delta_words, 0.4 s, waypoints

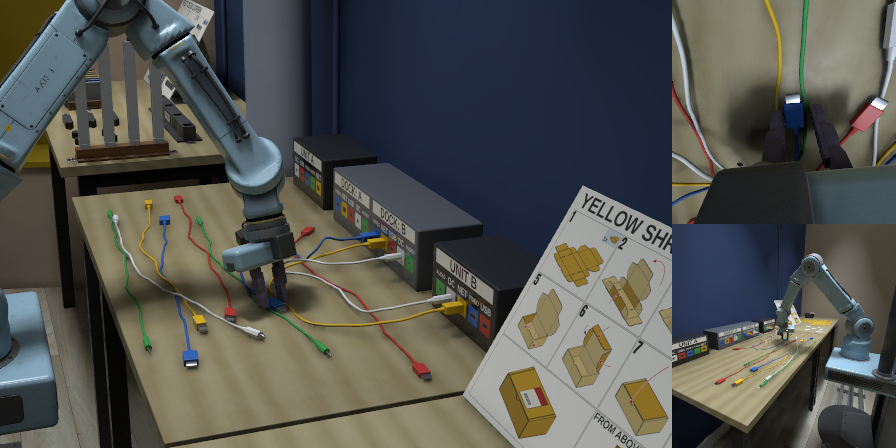R -84 588 1404, 18 97 -19, -73 0 -68, 27. Base. Camera 608, 0 32 95, 100 0 0

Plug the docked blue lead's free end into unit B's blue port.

R left 14 near 14 tipaway 0 close 3
